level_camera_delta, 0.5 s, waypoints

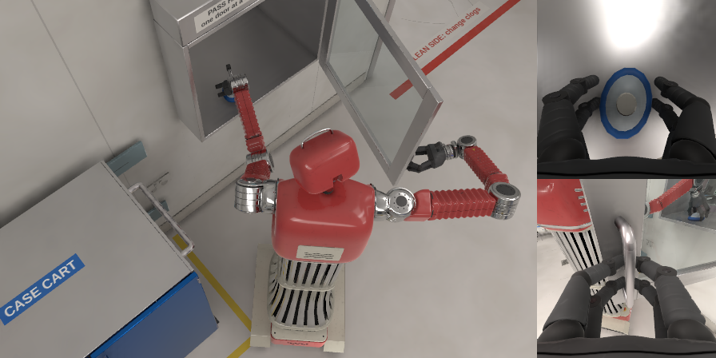R 564 1745 947, -96 24 -15, -15 0 99, 0, tips 18 -8 145, 18 5 146, -18 8 145, -18 -5 146. L -142 1830 1361, -19 83 53, 94 0 33, 76, tips 18 46 147, 18 -46 146, -18 -46 146, -18 45 147. Camera 2797, 1 89 45, 100 -1 0

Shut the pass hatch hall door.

R482500492500498500500t500502499i500497499m500497499r500504499 L506469493500500500538t500519500i500480500m500479500r500522500
